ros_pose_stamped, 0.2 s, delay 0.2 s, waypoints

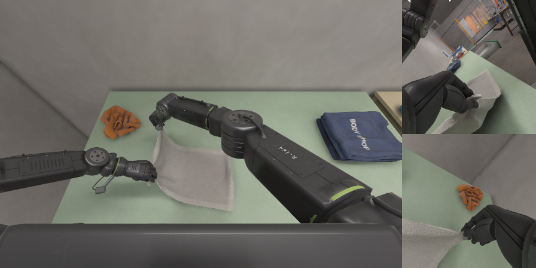R 543 188 977, -4 -8 -100, 50 86 -9, 0, tips 13 42 103, 19 45 106, 2 41 105, -10 38 102, -23 40 91. L 305 188 977, 0 -26 -97, 0 97 -26, 2, tips 14 -29 106, 18 -44 106, 4 -43 106, -11 -40 103, -23 -40 92. Base. Head 0 57. Camera 124 0 1581, 54 0 -84, 0 -100 0
right_pose: {position: {x: 0.5435, y: 0.1880, z: 0.9771}, orientation: {x: -0.257, y: -0.965, z: 0.042, w: 0.010}}
right_gripper: {position: 0.0000}
right_thumb: {thumb_x: 0.0126, thumb_y: 0.0415, thumb_z: 0.1033}
right_index: {index_x: 0.0195, index_y: 0.0447, index_z: 0.1063}
right_middle: {middle_x: 0.0016, middle_y: 0.0409, middle_z: 0.1052}
right_ring: {ring_x: -0.0103, ring_y: 0.0383, ring_z: 0.1025}
right_little: {little_x: -0.0228, little_y: 0.0398, little_z: 0.0913}
left_pose: {position: {x: 0.3047, y: 0.1884, z: 0.9767}, orientation: {x: 0.002, y: -0.992, z: 0.129, w: 0.001}}
left_gripper: {position: 0.0016}
left_thumb: {thumb_x: 0.0141, thumb_y: -0.0292, thumb_z: 0.1056}
left_index: {index_x: 0.0180, index_y: -0.0440, index_z: 0.1061}
left_middle: {middle_x: 0.0039, middle_y: -0.0428, middle_z: 0.1062}
left_ring: {ring_x: -0.0109, ring_y: -0.0397, ring_z: 0.1034}
left_little: {little_x: -0.0230, little_y: -0.0397, little_z: 0.0918}
base: {forward: 0.0000, left: 0.0000, turn_left: 0.000}
head: {pan: 0.000, tilt: 0.999}

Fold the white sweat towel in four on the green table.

right_pose: {position: {x: 0.5435, y: 0.1856, z: 0.9767}, orientation: {x: -0.258, y: -0.965, z: 0.043, w: 0.010}}
right_thumb: {thumb_x: 0.0180, thumb_y: 0.0744, thumb_z: 0.0808}
right_index: {index_x: 0.0143, index_y: 0.0192, index_z: 0.0928}
right_middle: {middle_x: 0.0050, middle_y: 0.0297, middle_z: 0.0984}
right_little: {little_x: -0.0227, little_y: 0.0398, little_z: 0.0913}
left_pose: {position: {x: 0.3048, y: 0.1860, z: 0.9764}, orientation: {x: 0.002, y: -0.992, z: 0.127, w: -0.001}}
left_gripper: {position: 0.0000}
left_thumb: {thumb_x: 0.0183, thumb_y: -0.0711, thumb_z: 0.0793}
left_index: {index_x: 0.0150, index_y: -0.0192, index_z: 0.0928}
left_middle: {middle_x: 0.0043, middle_y: -0.0292, middle_z: 0.0983}
left_ring: {ring_x: -0.0103, ring_y: -0.0377, ring_z: 0.1024}
left_little: {little_x: -0.0230, little_y: -0.0402, little_z: 0.0917}
base: {forward: 0.0000, left: 0.0225, turn_left: -0.001}
